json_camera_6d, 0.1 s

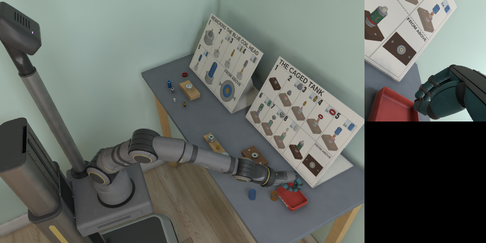R 373 225 1091, 48 65 58, 88 -36 -32, 1, tips 12 32 104, 20 47 105, 5 45 104. Base. Camera 1852, -10 -70 -71
{"arm": {"position": [0.373, 0.225, 1.091], "rotation": [-0.002, -0.666, 0.746, 0.876, -0.361, -0.321], "gripper": 0.001, "thumb": [0.012, 0.032, 0.104], "index": [0.020, 0.047, 0.105], "middle": [0.005, 0.045, 0.104]}, "base": [0.000, 0.000, 0.000]}

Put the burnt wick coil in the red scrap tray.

{"arm": {"position": [0.376, 0.234, 1.095], "rotation": [-0.002, -0.666, 0.746, 0.877, -0.360, -0.319], "gripper": 0.000, "thumb": [0.013, 0.035, 0.103], "index": [0.019, 0.045, 0.104], "middle": [0.005, 0.045, 0.105]}, "base": [0.000, 0.000, 0.001]}
